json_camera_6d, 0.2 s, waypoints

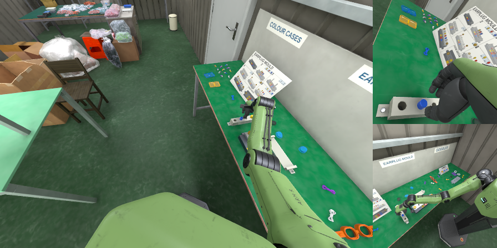R 365 -61 778, 1 57 82, 30 -78 54, 26, tips 15 27 125, 23 68 126, 6 67 125, -10 40 66. Base. Camera 691, 0 -58 -81
{"arm": {"position": [0.365, -0.061, 0.778], "rotation": [-0.955, -0.239, 0.175, 0.296, -0.784, 0.545], "gripper": 0.026, "thumb": [0.015, 0.027, 0.125], "index": [0.023, 0.068, 0.126], "middle": [0.006, 0.067, 0.125], "ring": [-0.010, 0.040, 0.066]}, "base": [0.000, 0.000, 0.000]}

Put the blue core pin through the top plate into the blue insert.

{"arm": {"position": [0.364, -0.057, 0.788], "rotation": [-0.955, -0.238, 0.175, 0.296, -0.780, 0.552], "gripper": 0.026, "thumb": [0.015, 0.026, 0.125], "index": [0.023, 0.068, 0.126], "middle": [0.006, 0.068, 0.125], "ring": [-0.010, 0.040, 0.066]}, "base": [0.000, 0.000, -0.001]}
